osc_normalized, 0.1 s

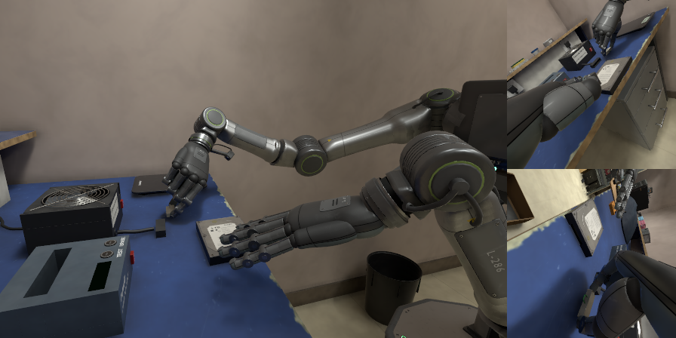R 897 -276 774, 57 0 -82, 0 100 0, 29, tips 18 22 148, 17 87 149, 7 52 81, -12 48 73, -25 48 66. L 722 51 776, 9 -14 -99, -81 57 -16, 53, tips 65 -109 81, 41 -173 112, 7 -187 116, -27 -175 112, -58 -146 99. Camera 920 376 1049, -31 -91 -27, -95 32 2

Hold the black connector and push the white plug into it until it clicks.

[-0.003, 0.081, -0.001, 0.000, 0.000, 0.000, 0.74, 0.000, 0.000, 0.000, 0.000, 0.000, 0.000, 0.000, 0.000, 0.000, 0.000, 0.000, 0.000, -0.002, -0.001, -0.006, 0.000, 0.000, 0.000, 0.000, 0.000, 0.000, 0.06, 0.000, 0.000, 0.000, 0.000, 0.000, 0.000, 0.000, 0.000, 0.000, 0.000, 0.000, 0.000, 0.000, 0.000, 0.000]
